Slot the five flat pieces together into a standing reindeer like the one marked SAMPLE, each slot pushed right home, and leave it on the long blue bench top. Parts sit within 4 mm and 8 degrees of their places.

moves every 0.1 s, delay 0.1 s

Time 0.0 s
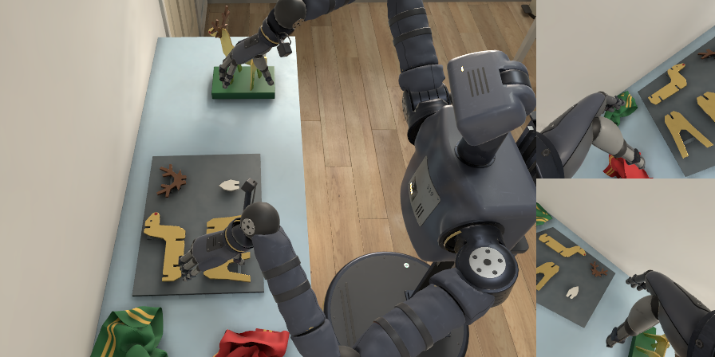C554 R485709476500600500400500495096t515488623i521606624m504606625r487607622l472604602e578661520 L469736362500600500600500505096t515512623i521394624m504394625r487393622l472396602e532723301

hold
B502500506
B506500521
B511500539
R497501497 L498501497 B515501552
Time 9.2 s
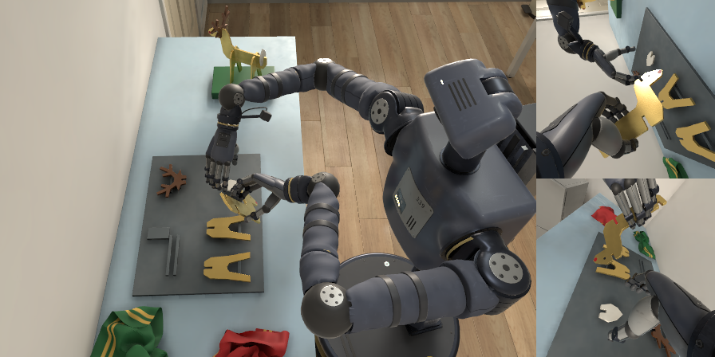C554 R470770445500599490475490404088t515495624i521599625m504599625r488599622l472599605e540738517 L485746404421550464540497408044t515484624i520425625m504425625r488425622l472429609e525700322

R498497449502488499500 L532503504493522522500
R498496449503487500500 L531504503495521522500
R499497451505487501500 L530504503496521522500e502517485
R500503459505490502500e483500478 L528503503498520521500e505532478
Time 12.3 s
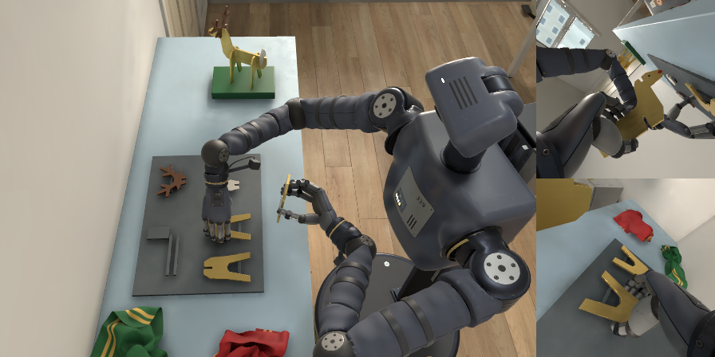C554 R469784412500600500503500400062t516508624i521585625m504585625r488583622l473582609e520752490 L509746409402489517483494402044t515484625i520425625m504425625r488425621l472429609e531718306

hold
R500493500
R500485499
R500474498500502500500
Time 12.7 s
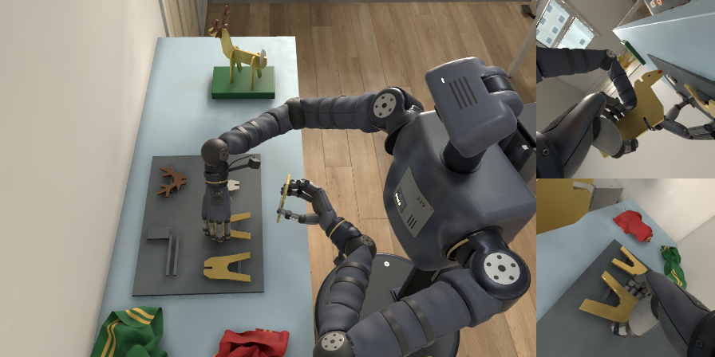C554 R469782412500600500503500400062t515508624i521585625m504585625r488583622l473582609e520752490 L509746409402489517483494402044t515484625i520425625m504425625r488425621l472429609e531718306

R500464495501504500500
R499457488502508500500
R498455482502512499500
R498455478502515499500
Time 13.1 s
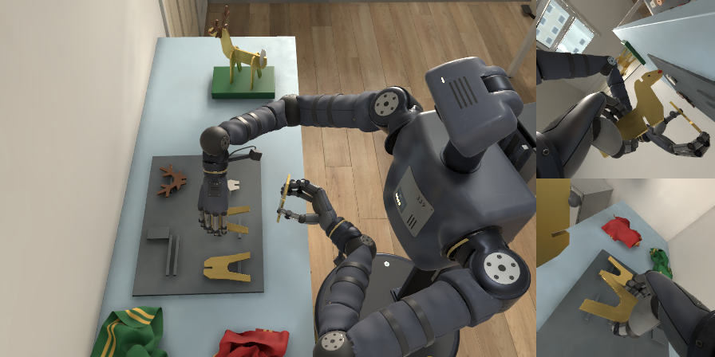C554 R468766409500600502494502400062t515508624i521585625m504585625r488583622l473582609e515747488 L509746409402489517483494402044t515484625i520425625m504425625r488425621l472429609e531718306

R499456475503516500500
R502460470503515500500 L499500500500499500500
R504463466502515500500 L495499499500497500500
R507467462501514500500 L486496496500493499500e502509499
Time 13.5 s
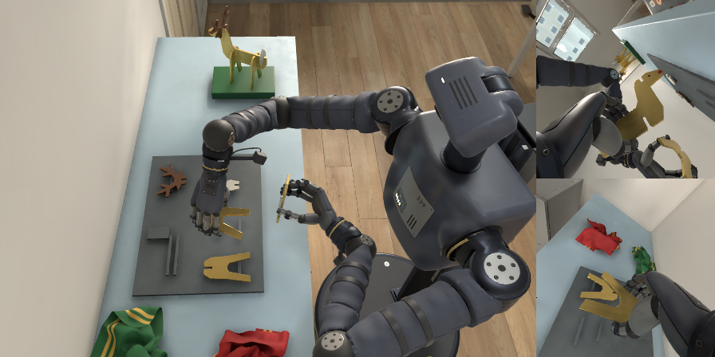C554 R468748397501600505472505404062t515508624i521585625m504585625r488583622l473582609e506739479 L508746409402489516485494401044t515484625i520425625m504425625r488425621l472429609e530718306

R509471460500514500500 L477494493500488498500e502513500
R511476457500513500500 L467492490501482497500e498508508
R512478456500512500500 L460490489501478496500t502472494r500503499e493499515
R512479457500512500500 L457489487501477496500e493498517
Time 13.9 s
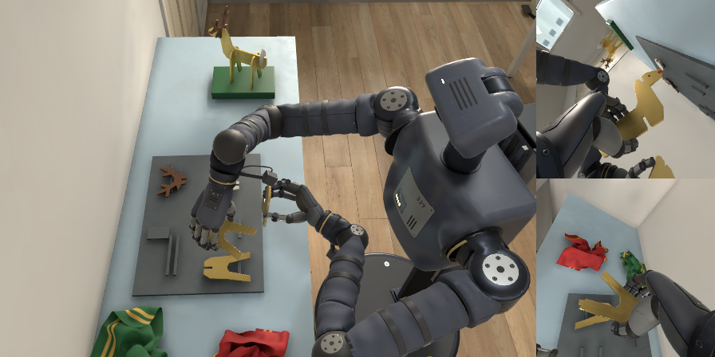C554 R473736379503600506453506412062t515508624i521585625m504585625r488583622l473582609e499732463 L496743404400492495506495400044t515484625i520425626m504425625r488425621l472429609e530722307

R511480459500512500500 L457490485501476496500e493498517
R506483467500510500500 L457491481502476496500e495501517
R499487479500508500500 L458492479502476496500e495500517
R494493494 L459494477503476496500e495500517
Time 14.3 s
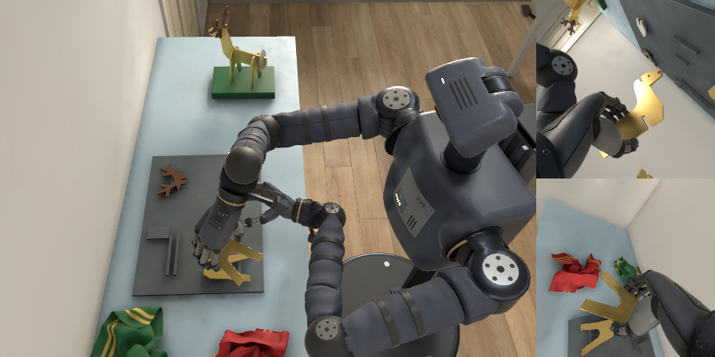C554 R476728363504600506439507421062t515508624i521585625m504585625r488583622l473582609e496724446 L478740395408499460540495408044t515484625i520424626m504425625r487425621l472429609e528721314

R492498504 L461495476503476497500
R494500506 L465496476503478497500
R498500503500500500500 L470497478502481498500
L478497483502486499500
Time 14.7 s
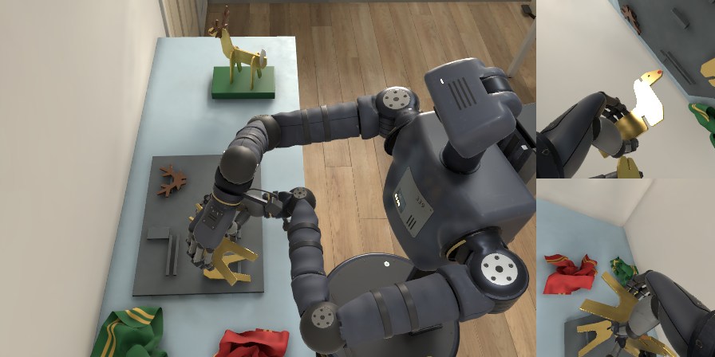C554 R473727364504600505437507422062t515508624i521585625m504585625r488583622l473582609e496723445 L462738384427506432568496427044t515484625i520424626m504425625r487425621l472429609e526722321

L486498489501491499500
Rt501505500 L493499495501496500500
R500500500 L498499499
L500499500500500500500
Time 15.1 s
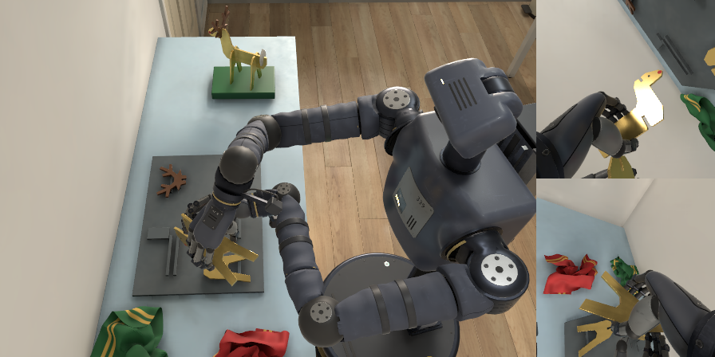C554 R473727364504600506437507422062t515508624i521585625m504585625r488583622l473582609e496723445 L457738380436508424576496435044t515484625i520424626m504425625r487425621l472429609e525722324

hold
hold
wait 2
R501500500500501501500
R500500500
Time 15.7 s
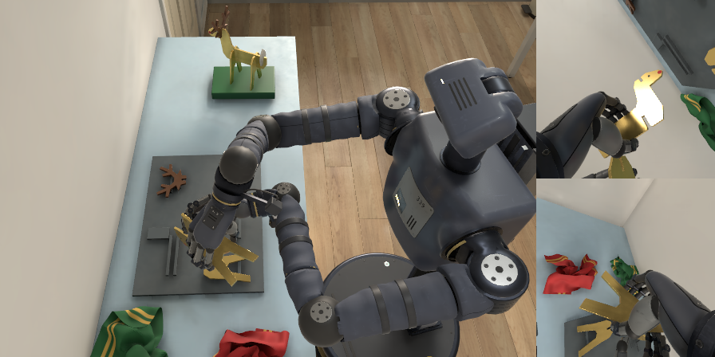C554 R473727364504600506437507422062t516508624i521585625m504585625r488583622l473582609e496723445 L457738380436508424576496435044t515484625i520424626m504425625r487425621l472429609e525722324

R498500502500500501500
R496500504500500501500 Lt500473493r500502500
R493500506
R491499508
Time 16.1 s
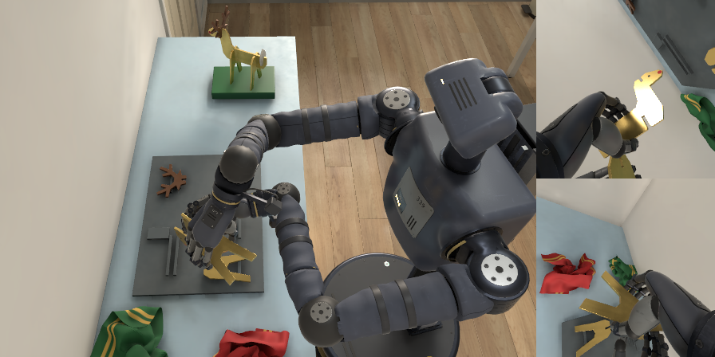C554 R472727365502600506437506423062t516508624i521585625m504585625r488583622l473582609e496723446 L457738380436508424576496435044t515484624i520424626m504425625r487425621l472429609e525722324

R490499509t499505500
R490500509
R490500509
R491499508
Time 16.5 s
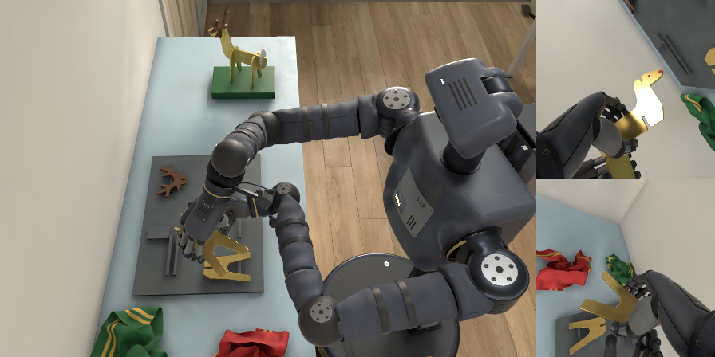C554 R468727369503600506437506423062t515508624i521585625m504585625r488583622l473582609e495723448 L457738380436508424576496435044t515484624i520424626m504425625r487425621l472429609e525722324

R494499505
hold
hold
hold
hold
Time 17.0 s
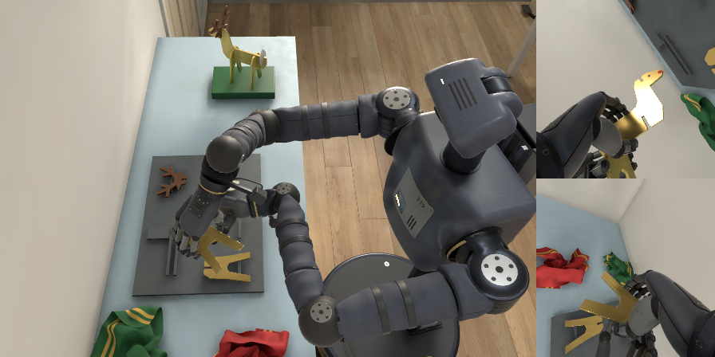C554 R465727370502600506437506423062t515508624i521585625m504585625r488583622l473582609e495723450 L457738380436508424576496435044t515484624i520424626m504425625r487425621l472429609e525722324

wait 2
R498500502
R495500505
R493500506
R493500506 L500500500
R495500504
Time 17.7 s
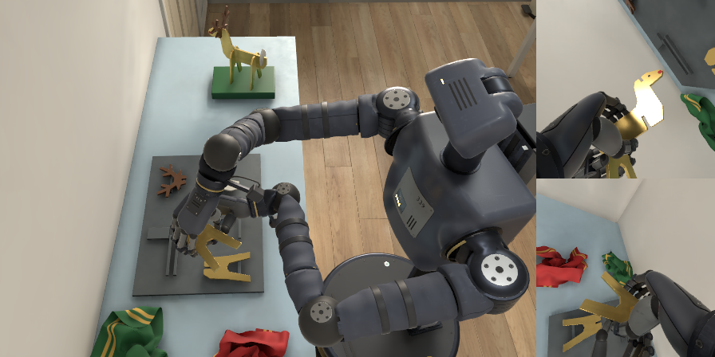C554 R464727372503600506437506423062t515508624i521585625m504585625r488583622l473582609e495723451 L457738380436508424576496435044t515484624i520424626m504425625r487425621l472429609e525722324

R497500502
hold
R500499501
hold
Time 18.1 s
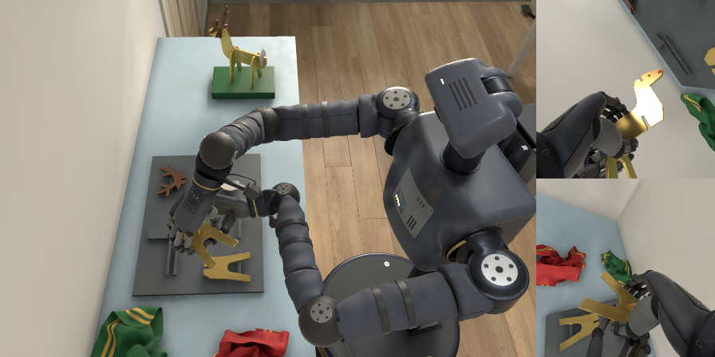C554 R462727373503600505437506423062t515508624i521585625m504585625r488583622l473582609e495723452 L457738380436508424576496435044t515484624i520424626m504424625r487425622l472429609e525722324

Lt501473494r501503500l500502500
R500500500
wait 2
Rt500502500i500499500r500499500
R500499500t500499500i500499500r500500501
Rt500498500i500502500m500502500r500502500l500502500
R500498500t500497500i500503500m500503500r500503500l500503500
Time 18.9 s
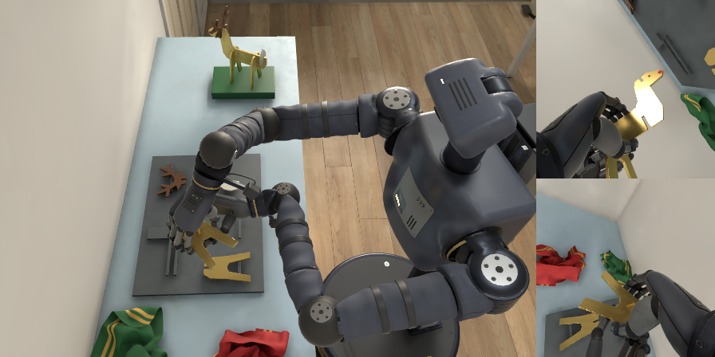C554 R462726373503600506437506423063t515507624i521586625m504585625r488583622l473582609e495723452 L457738380436508424576496435044t515484624i520424626m504425625r488425622l472429609e525722324

R500491500t500496500i500504500m500505500r500505499l500505500 Lm501508498r500504499l500499500
R500483500t500494500i500506500m500507500r500509500l500510499
R496471501500499500500l500510498
R490465506500497500500r500505500l500506498
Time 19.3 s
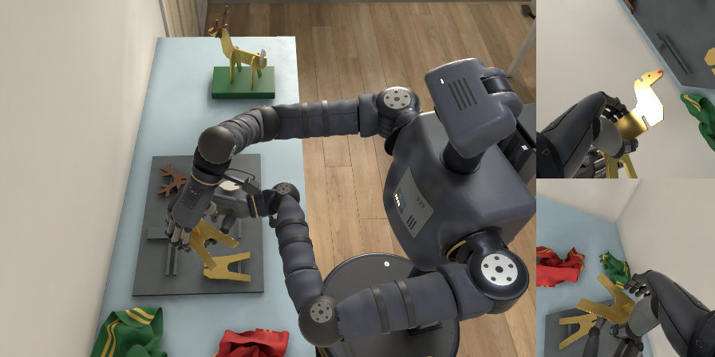C554 R462721373503600506437506423074t515502624i521591626m504591625r488590622l472591608e495720451 L457738380436508424576496435044t515484624i520424626m504425625r488425622l472429609e525722324

R478477519500494500500 Lt502473494l500501500
R465495531499491500500
R459506538499489501500
R459511540499489501500
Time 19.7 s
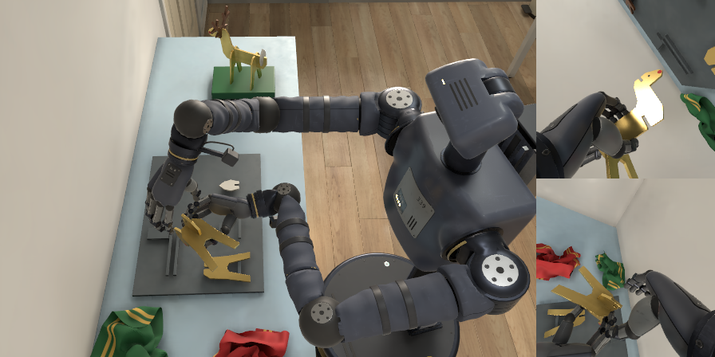C554 R450714383502600505445506417077t515500624i521593625m504593625r488593622l473594607e494714452 L457738380436508424576496435044t516484624i520424626m505425625r488425622l472430609e525722324

R464515539499489500500
R470519540499489500500
R480524543499488501500
R491529546499487501500e506514529
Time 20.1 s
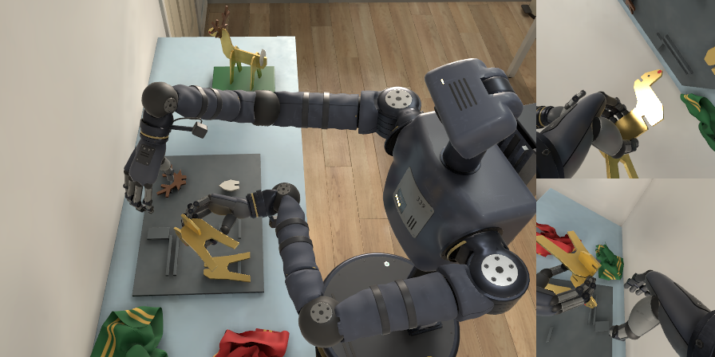C554 R435721400501600504460504408077t515500624i521593625m504593625r488593622l472594607e495714459 L457738380436508424576496435044t516484624i520424626m505425625r488425621l472430609e525722324

R504532545499488500500
R514533541499489500500
R523533537499490500500
R529533534499491500500
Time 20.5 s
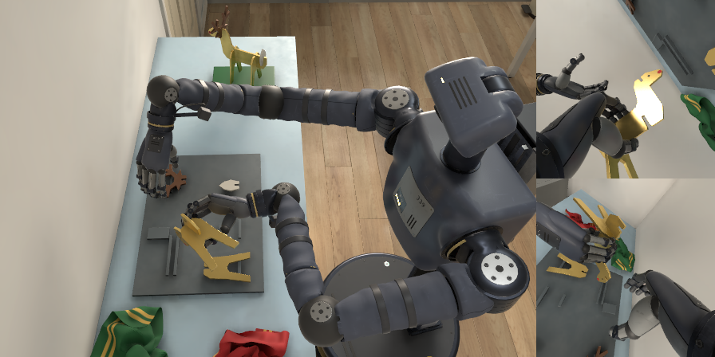C554 R438735419500600502477502403077t515500624i521593625m504593625r488593622l472594607e499723473 L457738380436508424576496435044t516484624i520424626m505425625r488425621l472430609e525722324

R533533532499492499500
R535533531500492499500
R535532530500492499500
R535532529499492499500
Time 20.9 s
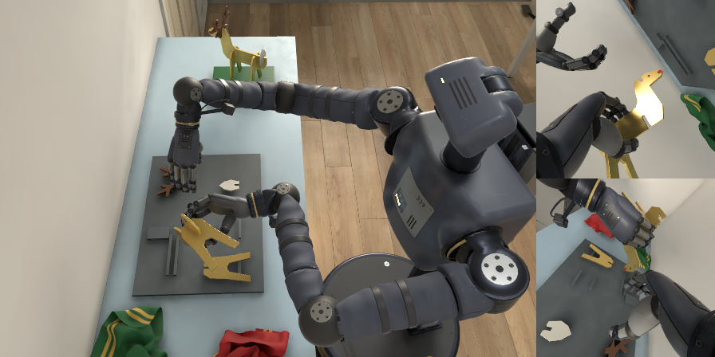C554 R452750433499600501490501401077t515500624i521593625m504593625r488593622l472594607e510735490 L457738380436508424576496435044t516484624i520424626m505425625r488425621l472430609e525722324

R535534528499492499500
R533535527500493499500
R527534522500495499500
R519533515499496499500
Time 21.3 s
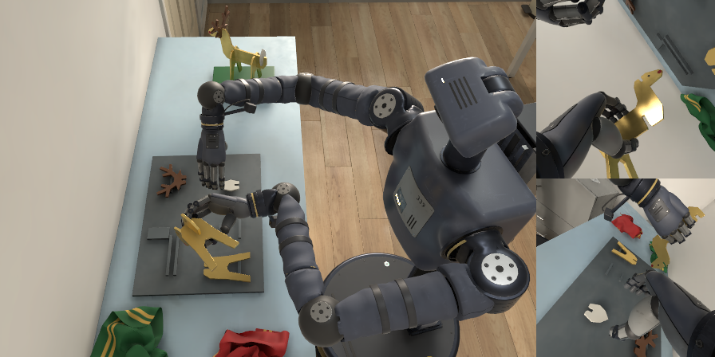C554 R467765445500600501500501400077t515500624i521593625m504593625r488593622l472594607e526741505 L457738380436508424576496435044t516484624i520424626m505425625r488425621l472430609e525722324

R510528507e514502510
R503520502 Lt500473493r500503500
R500510500
hold
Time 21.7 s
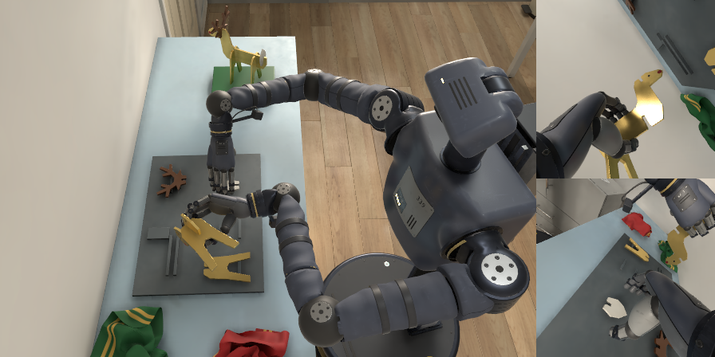C554 R470775448500600499503499400077t515500624i521593625m504593625r488593622l472594607e533742510 L457738380436508424576496435044t516484624i520424626m505425625r488425622l472430609e525722324

R500500500
hold
R500500500
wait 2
R500505500t500509500i500492500m500492500r500492500l500485502
R500512500501499501500t500513500i500488500m500488500r500488500l500481502
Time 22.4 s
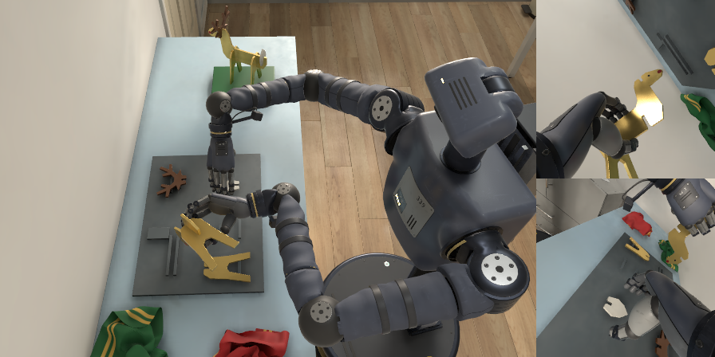C554 R470776448500600500503500400077t515500624i521593625m504593625r488593622l472594607e533743510 L457738380436508424576496435044t515484624i520424626m505425625r488425622l472430609e525722324

R500515500t500512500i500489500m500488500r500488500l500483501
R500515499500500500500t500511500i500489500m500488500r500488500l500487500
R500512499t500510500i500488500m500488500r500488500l500494500
R500509500t500510500i500488500m500488500r500488500l500494500
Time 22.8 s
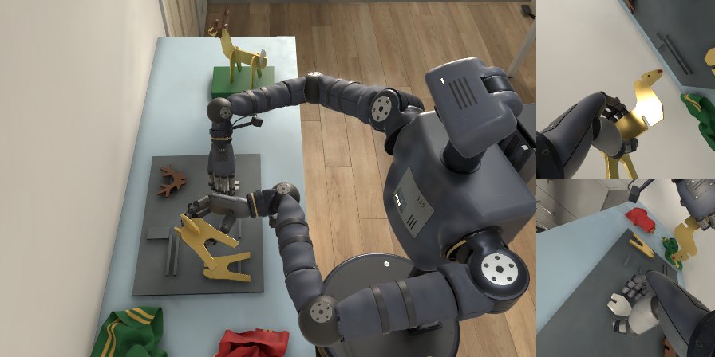C554 R470782448500600500504500400047t515515624i521578626m504577625r488578622l472572609e533744509 L457738380436508424576496435044t515484624i520424626m505425625r488425622l472430609e525722324

Rt500510500i500489500r500493500
Rt500502500i500499500m500494500r500494500
Ri500497499m500500499r500495500l500498500
Rt500503499
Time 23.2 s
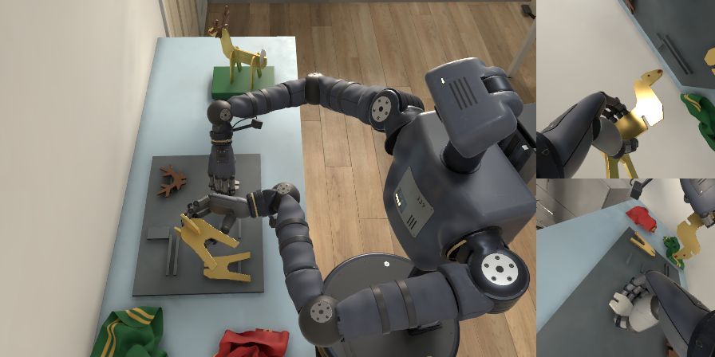C554 R470784448500600500504500400034t515520625i521571626m504568626r488567622l472568609e534745509 L457738380436508424576496435044t515484624i520424626m505425625r488425622l472430609e525722324

Rt500507499i500494499m500499499r500496500l500497500
Rm500497500r500497500l500497500
Rt501506499
hold
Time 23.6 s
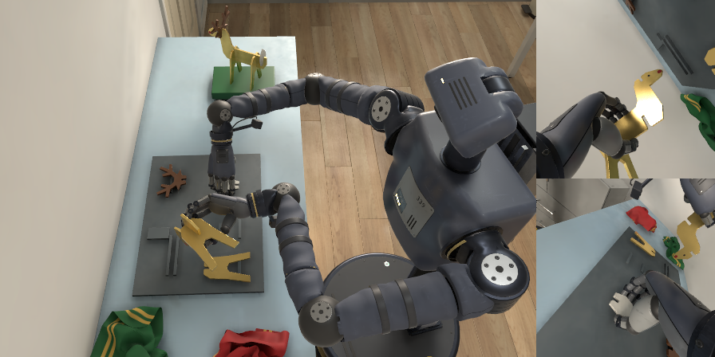C554 R470784448500600500504500400033t515521625i522570626m504568625r488562622l472565609e534745509 L457738380436508424576496435044t515484624i520424626m505425625r488425622l472430609e525722324

hold
hold
hold
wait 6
R500492500
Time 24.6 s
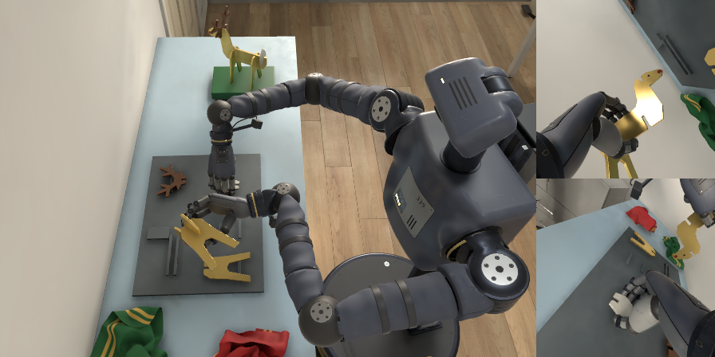C554 R470784448500600500504500400033t515520624i522570626m504567625r488562622l472564609e534745509 L457738380436508424576496435044t515484624i520424626m505425625r488425622l472430609e525722324

R500481498
R497469493500502500500
R493462485501505500500
R487460475501508500500
